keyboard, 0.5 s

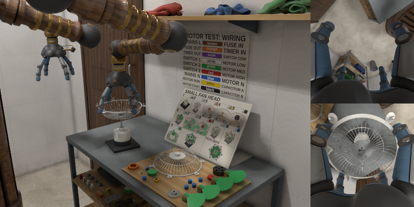R -178 419 1375, 0 100 0, -65 0 76, 195, tips 0 -114 176, 114 -1 176, 0 113 177, -113 -1 176. L -574 310 1640, 0 100 0, 77 0 -64, 195, tips 0 110 179, 110 0 179, 0 -110 179, -110 0 179. Base. Camera 634, 0 28 96, 100 1 0

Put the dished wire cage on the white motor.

R> f10 s1 x3 index 0 -1 0 middle 1 1 0
